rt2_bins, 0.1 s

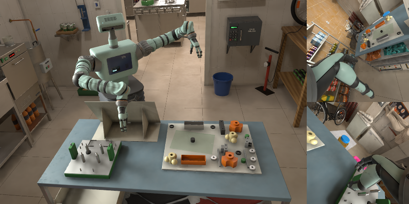R 658 -226 188, 0 0 -100, 82 -57 0, 40, tips 12 13 105, 20 66 105, 5 65 105. L 357 469 331, 1 0 -100, -100 0 -1, 81, tips 13 10 103, 18 -89 104, 3 -89 105. Base. Camera 1707 -554 1003, -76 37 -53, 48 87 -9

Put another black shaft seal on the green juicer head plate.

0 128 128 128 129 128 128 129 128 128 128 128 128 128 128 128 128 128 128 128 128 128 128 0 128 128 128 128 128 128 128 128 128 134 135 129
